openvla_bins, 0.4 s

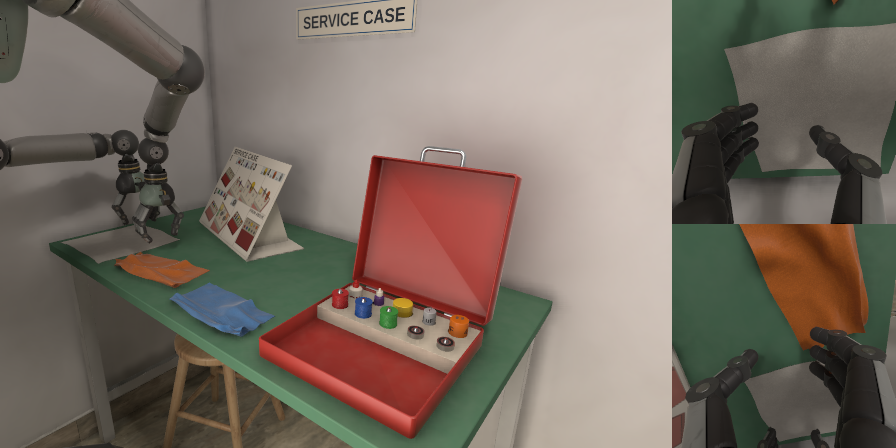R -504 25 1200, -5 95 30, -75 16 -64, 60, tips 0 -40 145, 23 38 147, 0 38 147, -23 38 147. L -624 -22 1321, 1 94 35, -76 23 -61, 59, tips 0 39 145, 23 -38 147, 0 -38 146, -23 -38 147. Base. Camera 481, 2 -95 -31

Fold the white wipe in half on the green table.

128 128 129 128 128 128 122 128 128 128 128 128 128 128 128 128 128 128 128 128 128 129 128 128 128 122 128 128 128 128 128 128 128 128 128 128 128 128 134 123 165
